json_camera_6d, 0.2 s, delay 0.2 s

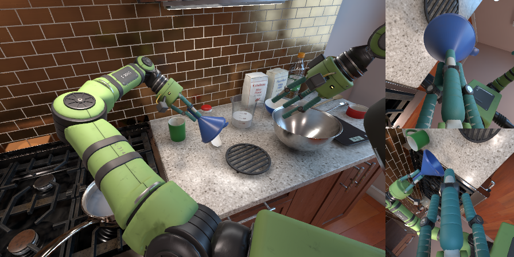R 252 -63 513, -54 45 71, 76 62 18, 46. L 11 -46 641, 75 61 25, 65 -75 -11, 17. Camera 552, -3 -82 -57
{"right": {"position": [0.252, -0.063, 0.513], "rotation": [0.358, -0.638, 0.682, 0.762, 0.622, 0.181], "gripper": 0.046}, "left": {"position": [0.011, -0.046, 0.641], "rotation": [-0.121, -0.243, 0.962, 0.650, -0.752, -0.108], "gripper": 0.017}}

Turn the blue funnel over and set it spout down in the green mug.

{"right": {"position": [0.221, -0.076, 0.534], "rotation": [0.355, -0.676, 0.645, 0.606, 0.692, 0.392], "gripper": 0.046}, "left": {"position": [0.031, -0.074, 0.631], "rotation": [-0.086, -0.088, 0.992, 0.354, -0.934, -0.052], "gripper": 0.000}}
